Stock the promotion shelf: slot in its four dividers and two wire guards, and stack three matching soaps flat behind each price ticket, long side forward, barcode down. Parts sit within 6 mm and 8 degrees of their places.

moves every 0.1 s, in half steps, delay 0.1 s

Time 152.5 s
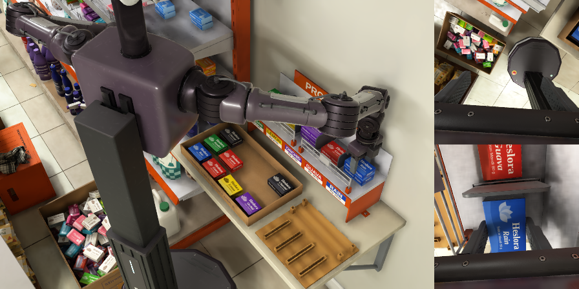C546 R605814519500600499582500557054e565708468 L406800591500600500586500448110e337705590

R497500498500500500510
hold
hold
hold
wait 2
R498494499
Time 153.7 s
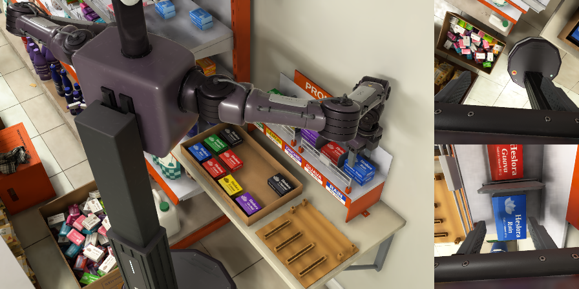C546 R601802518500600500583500557064e563706460 L407800592500600500586500448110e337705590

R406490491
R396502492
R394504491
R397512490499502502500
R398520491
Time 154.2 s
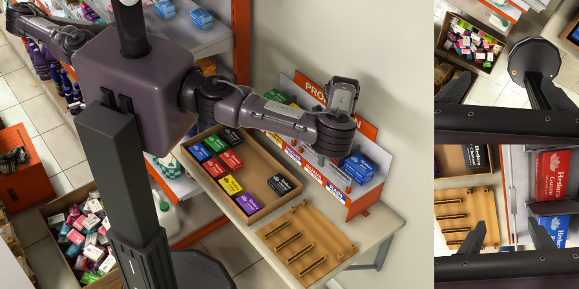C546 R573802516500600499583500556064e559706450 L406800591500600500586500448110e338705590

R405534493502502501500
R409546493
R410552491
R413552491
R415554492
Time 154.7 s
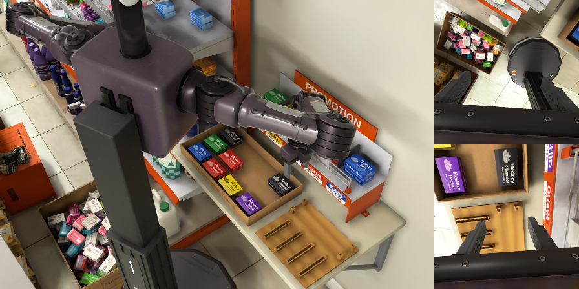C546 R548815514500600500584500555064e560708452 L406800592500600500586500448110e338705590

R412554492
R412554492500502500500
R413554491
R415554492
R417550491
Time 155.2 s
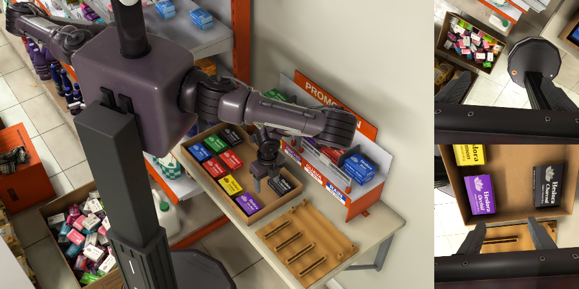C546 R524830513500600500584500554064e564716466 L406800592500600500586500448110e338705590

R432540493
R452530495502502501500
R474516497
R492504498
hold
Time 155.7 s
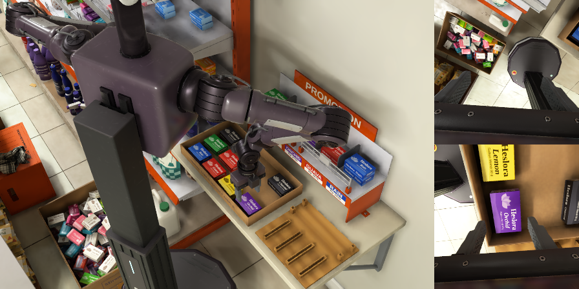C546 R512837512500600500585500553064e564723475 L406800592500600500586500448110e338705590

hold
hold
hold
R502500497
hold
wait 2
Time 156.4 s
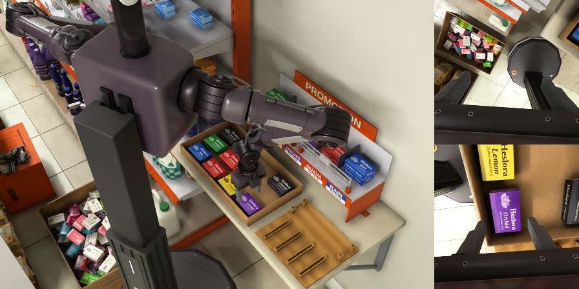C546 R513837512500600500585500553064e564723474 L406800592500600500586500448110e338705590

R501516498
R501534498
R501542498
R501542498500500500500
R501538498
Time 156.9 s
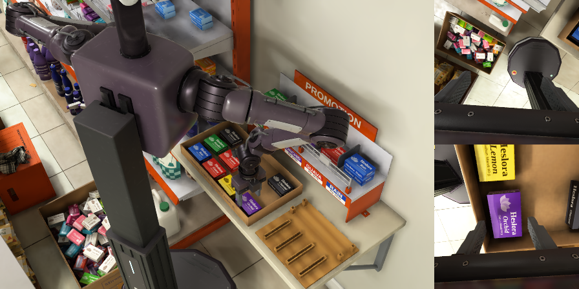C546 R513845511500600500585500553064e563728478 L406800592500600500586500448110e338705590

R499532497
R498518499
hold
hold
hold
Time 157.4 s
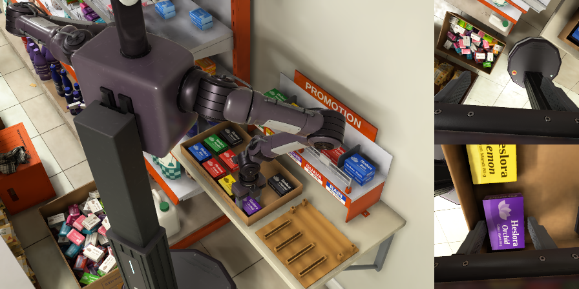C546 R513851511500600500585500553064e563730480 L406800592500600500586500448110e338705590

R501498498500500500487
hold
hold
hold
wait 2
R498488499
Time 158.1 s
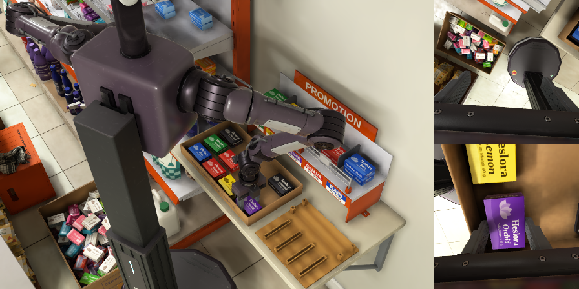C546 R513851511500600500585500553054e563730479 L406800592500600500586500448110e338705590

R498466499
R502440501
R507418504e511458474
R524412519e510454476
R546420536500498500500e504458481
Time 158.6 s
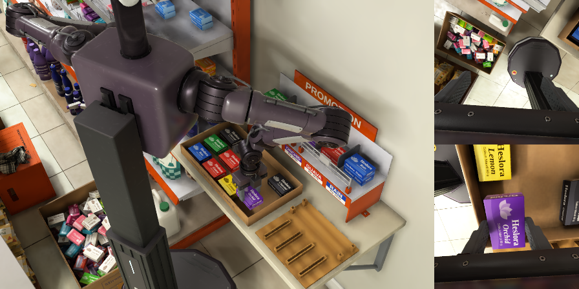C546 R516833514500600500585500553054e565721473 L406800591500600500586500448110e337706590

R560428549e504460489
R564432554500498500500
R565430555
R564430554498498499500
R562432553
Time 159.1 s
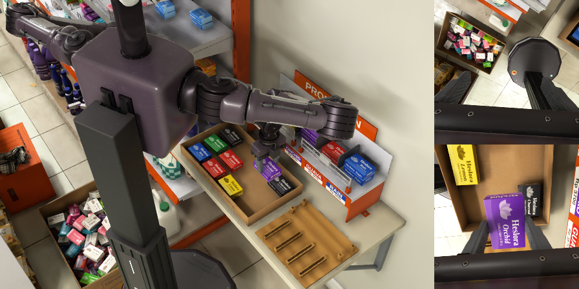C546 R533814529500600500583501555054e566712470 L406800592500600500586500448110e337706590

R564432554500498500500
R565434555
R569440557501496498500
R573454561e507482543
R577474566e505486554
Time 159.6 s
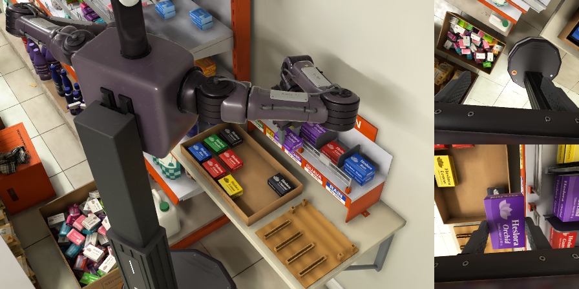C546 R553797545500600500582500557054e567707476 L406800592500600500586500448110e337706590

R581492568e505494563
R581504568500500500500e502498571
R571504560e497488568 Le502500504
R556502547e497486556
R537500528
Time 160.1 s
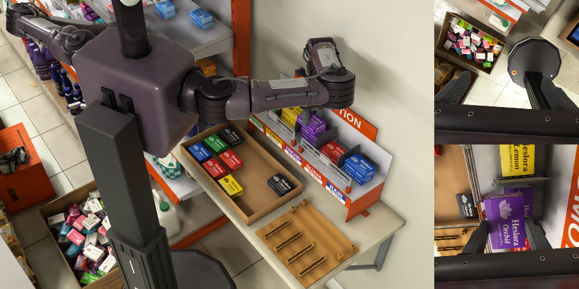C546 R573797562499600500582501557054e567704493 L406800592500600500586500448110e337706590

R514500508
R501498498
hold
hold
hold
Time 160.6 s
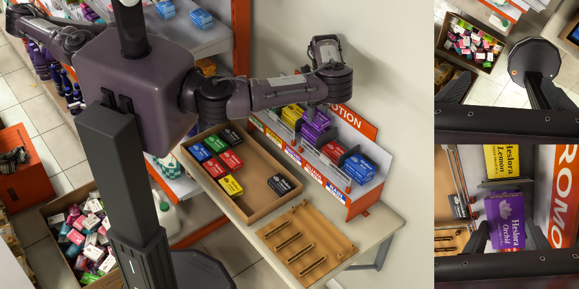C546 R575797564500600500582500557054e567704495 L406800591500600500586500448110e337706589

hold
R497498498
R497498498
hold
hold
hold
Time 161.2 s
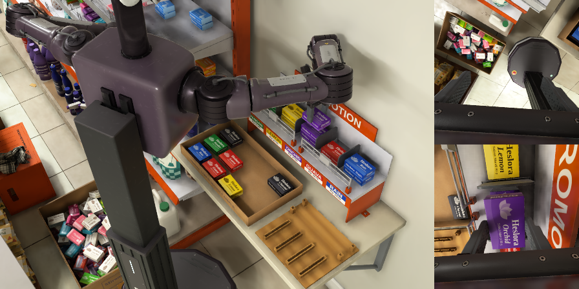C546 R575798564500600500582500557054e567704495 L406800592500600500586500448110e337706589

R498514496
R499528495
R500528496
R499520497
R498516499
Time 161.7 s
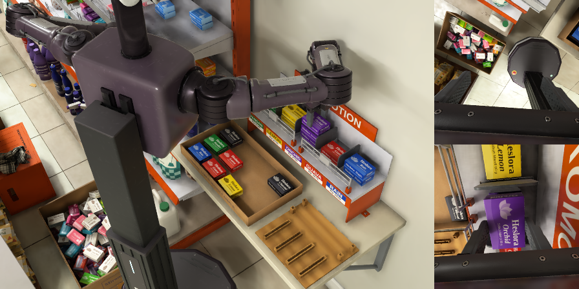C546 R575803563500600500582500557054e567706495 L406800592500600500586500448110e337706590

R498512496
R498506496
hold
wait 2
R499502497500500500510
hold
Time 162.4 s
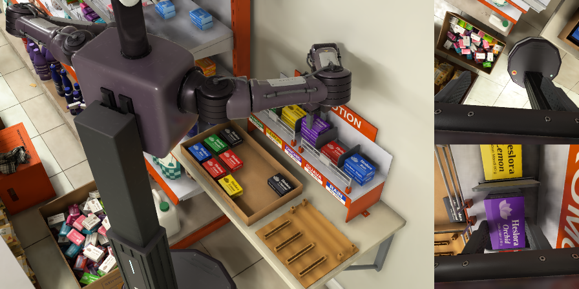C546 R575805563500600500582500557054e566707496 L406800592500600500586500448110e337706590

hold
hold
hold
hold
R498484499
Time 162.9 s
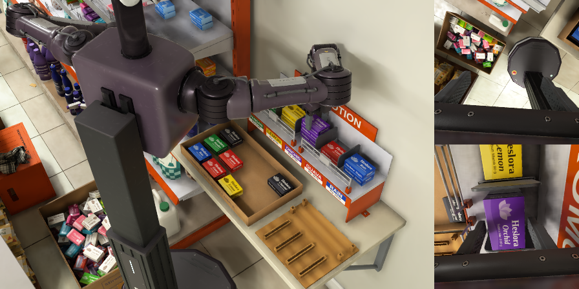C546 R575806563500600500582500557064e566707496 L406800592500600500586500448110e337706590

R498460499
R480452498
R447462499e502482497
R419480499e500478504
R405496500e497486517
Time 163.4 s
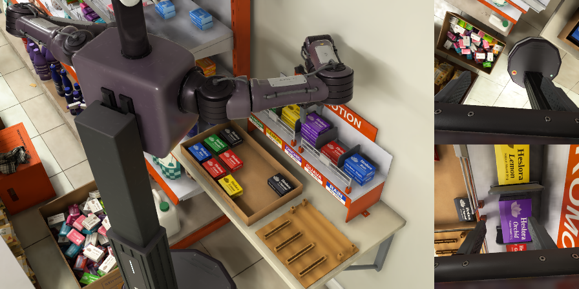C546 R565797564500600500582500557064e567703494 L406800591500600500586500448110e337706589

R398506500e497502521
R398510500500500500500e495506527 Le504496505
R401514500e496508535
R402518501e492512542
R409534498e488522548
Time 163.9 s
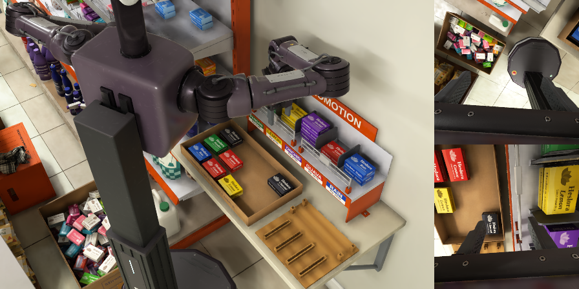C546 R537800564500600500582500557064e565704502 L406800592500600500586500448110e337705590

R418550498e485532549
R424564499e481538552
R429572498e480540551
R434574498e473550549
R436572499e470560543
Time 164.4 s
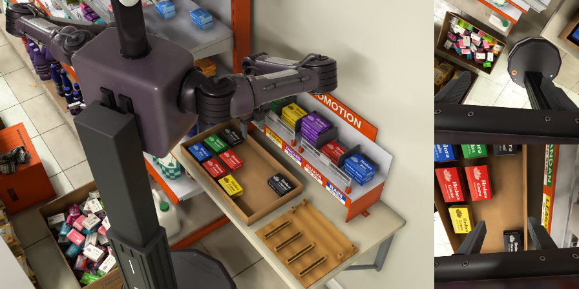C546 R516818565500600499582500557064e560715516 L406800592500600500586500448110e337706590

R434572498e466558543
R435572497
R443564499
R454548499
R473530498
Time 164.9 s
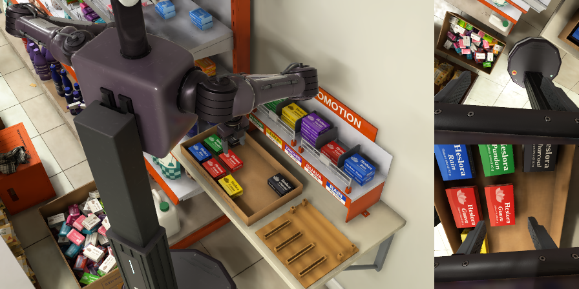C546 R499836565500600499582500557064e550729526 L406800592500600500586500448110e337706590

R490512497
hold
hold
hold
hold
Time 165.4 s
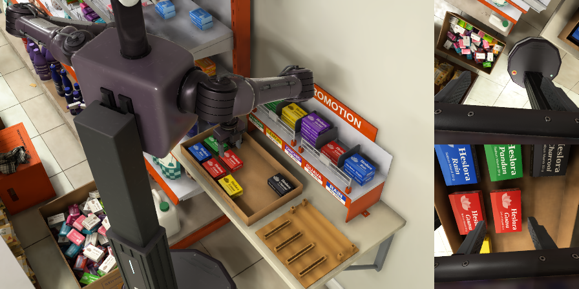C546 R498838565500600500582500557064e549730526 L406800592500600500586500448110e337706590

hold
R502498497
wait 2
R501498498
hold
R501502498
R501520498
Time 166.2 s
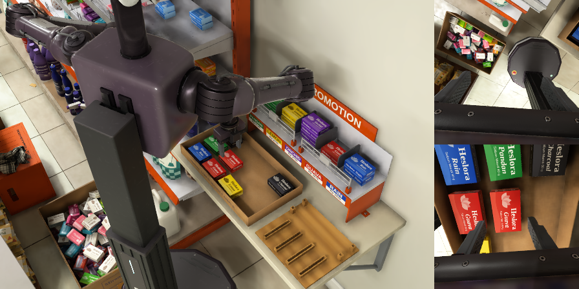C546 R498838565500600500582500557064e549730526 L406800592500600500586500448110e337706590

R501538498
R501546498
R501546498
R499542497
R500536496e487514506
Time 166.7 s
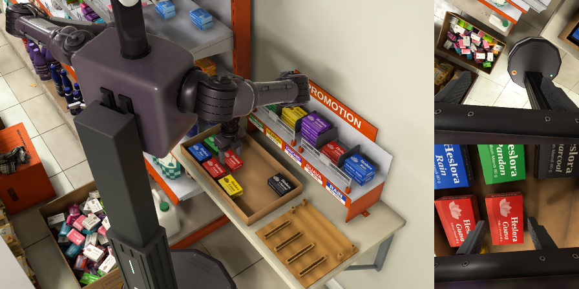C546 R498850565500600500582500557064e546737527 L406800592500600500586500448110e337706590

R502520497
hold
hold
R501498498500502500487
hold
R499500497
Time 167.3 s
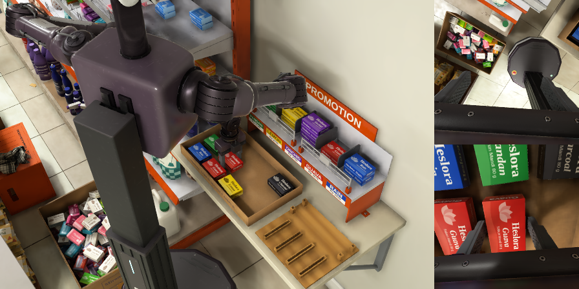C546 R499852565500600500583500556064e545738527 L406800592500600500586500448110e337706590

hold
hold
hold
R502496497
R502478497
R501454498
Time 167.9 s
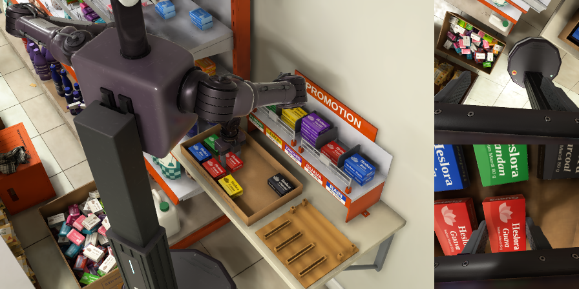C546 R499852565500600499583500556054e546737527 L406800592500600500586500448110e337706590

R504432498
R512418495
R534416490e538446478
R557422482e546440462
R570426479
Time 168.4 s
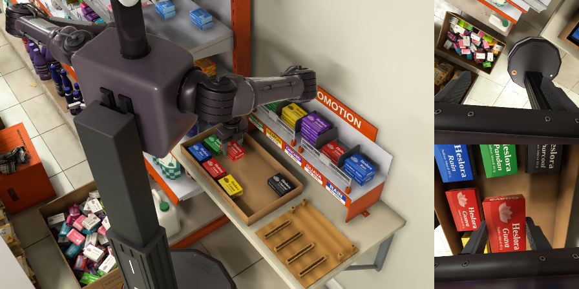C546 R504832564500600500583500556054e555724521 L406800592500600500586500448110e337706590

R573428478
R572428480500498500500
R572428480
R572428480
R572430480
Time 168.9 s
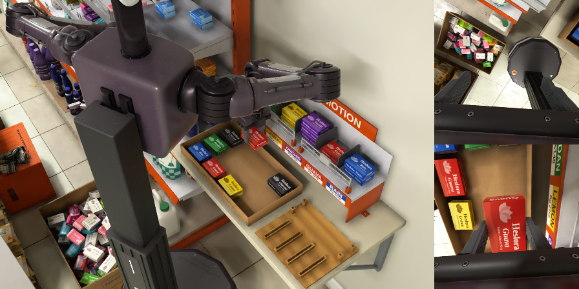C546 R524812558500600500582500557054e565711503 L406800592500600500586500448110e337706590

R575432479e514460441
R579438477e509464438
R586454476e508480440
R593472476e502488445
R600488473e499492458
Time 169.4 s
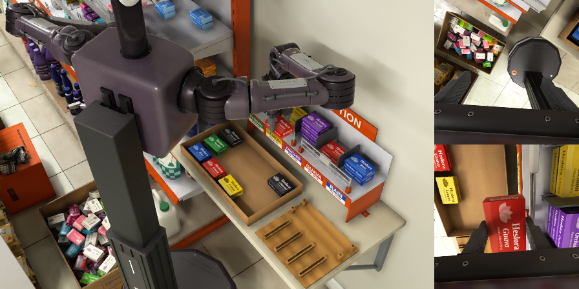C546 R547796553500600500582500557054e567703485 L406800592500600500586500448110e337706590

R600498473
R599502474
R598506472
R598504472
R594502474
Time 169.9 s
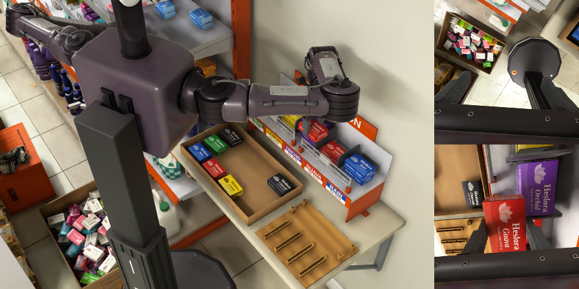C546 R575797546500600500582500557054e567704476 L406800592500600500586500448110e337706590

R577500480
R553500485
R526498492
hold
hold
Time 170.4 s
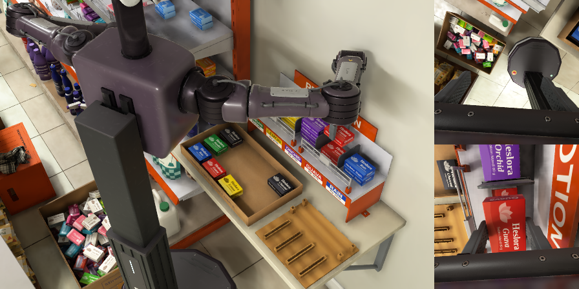C546 R590797542500600500582500557054e567704476 L407800592500600500586500448110e337706590

R497498498
hold
hold
hold
R496498500
hold
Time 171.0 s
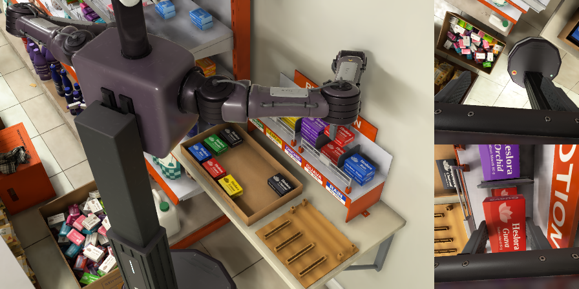C546 R590797542500600500582500557054e567704476 L406800592500600500586500448110e337706590

hold
hold
R498518496
R498538496e504504514
R499552497
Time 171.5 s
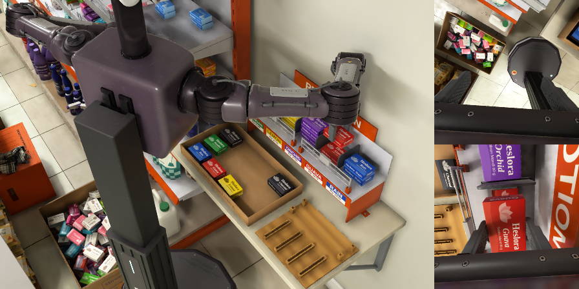C546 R590802541500600500582500557054e567705477 L406800591500600500586500448110e337706590

R500554500
R497546498
R497530498
R497520498
R498514496
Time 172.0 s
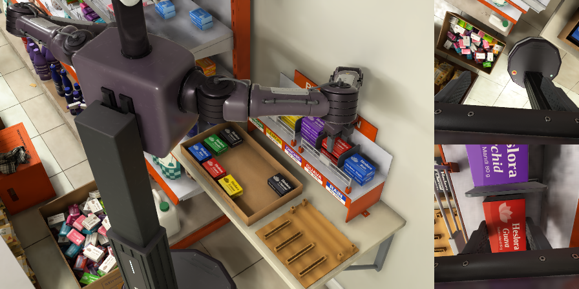C546 R590813541500600500582500557054e567708480 L406800592500600500586500448110e337706590

R499506497
hold
hold
R498500499500500500510
hold
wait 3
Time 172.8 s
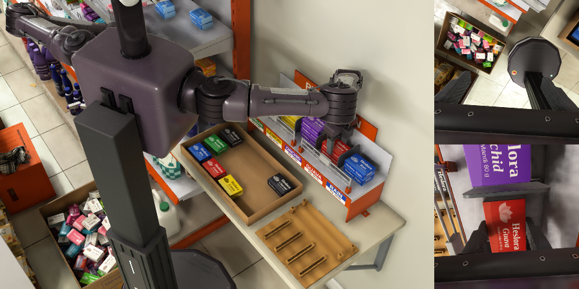C546 R590814541500600500582500557060e567709480 L406800592500600500586500448110e337706590

R498498499
R498492499
R497470498
R495444497
R483428497
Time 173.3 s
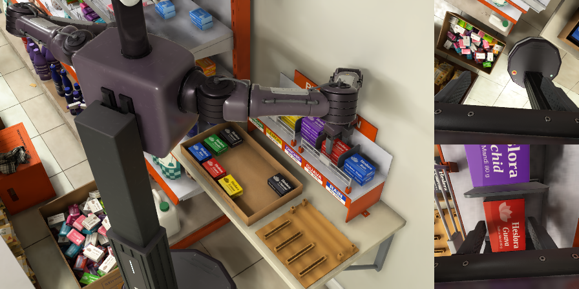C546 R590810541500600500582500557064e567707478 L406800592500600500586500448110e337706590

R465426496
R432454493500502500500
R406488491
R393504488500502500500e498498487 Le502500504
R393506488
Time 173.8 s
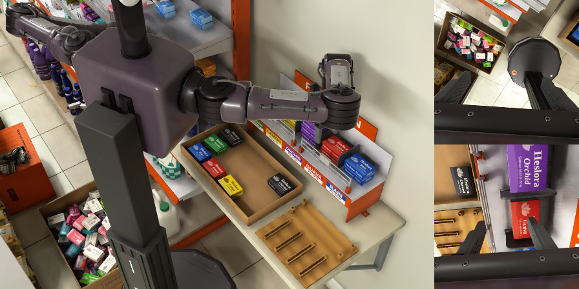C546 R573799540501600500583499556064e566705470 L406800591500600500586500448110e337706590

R395510489499502502500
R395520489499504502500
R399536490
R407548489
R410556491e506520545
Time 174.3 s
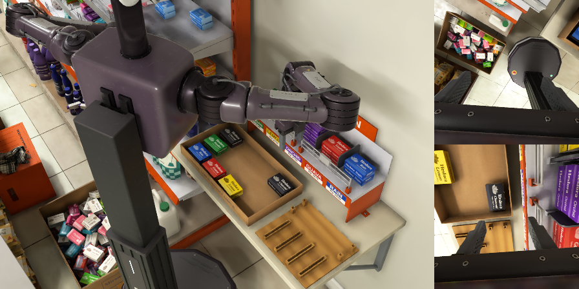C546 R545805537501600500584500554064e567708474 L406800592500600500586500448110e337706590

R413558491500502500500e505522554
R413558491e503526562
R411558490502502501500
R413558491
R413558491500502500500
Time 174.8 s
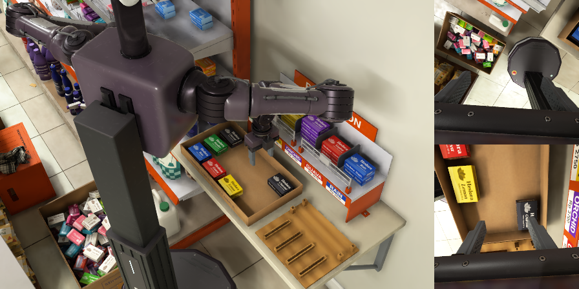C546 R520822535500600500585500553064e566717491 L406800592500600500586500448110e337706590

R413558491
R416556490
R433546491502502501500
R451532492e479532536
R475516495
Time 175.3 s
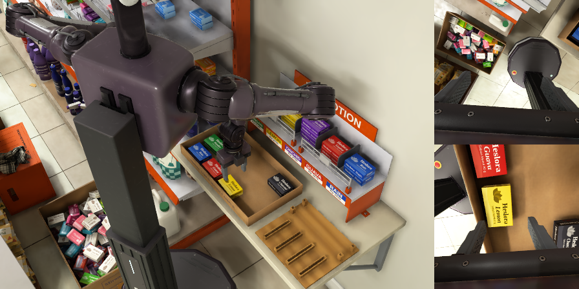C546 R499836533500600500586500551064e559731507 L406800592500600500586500448110e337706590

hold
R501498498
hold
hold
hold
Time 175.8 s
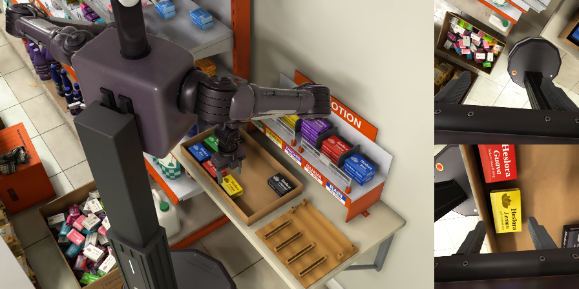C546 R497838533500600500586500551064e558732508 L406800592500600500586500448110e337706590

R501500498
R504500498
hold
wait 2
R493512512
R487526522500502500500
